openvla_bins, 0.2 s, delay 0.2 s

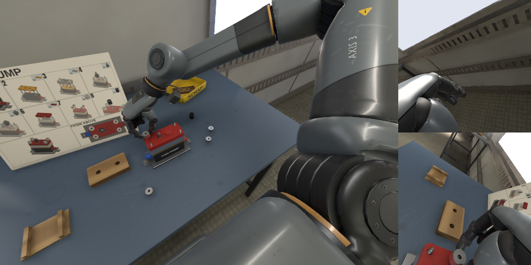R -171 -2 469, 0 68 74, -95 23 -20, 7, tips 15 30 123, 25 63 125, 6 45 63, -14 43 56. L -620 295 103, -1 67 74, 97 17 -14, 96, tips 17 13 122, 29 -106 123, 6 -107 125, -18 -107 121. Base. Camera 1285, 0 -67 -74

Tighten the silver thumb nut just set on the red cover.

128 128 128 128 128 128 39 128 125 128 129 130 128 128 128 130 128 127 130 128 128 128 128 128 128 255 128 128 128 128 128 128 128 128 128 128 128 128 128 128 128
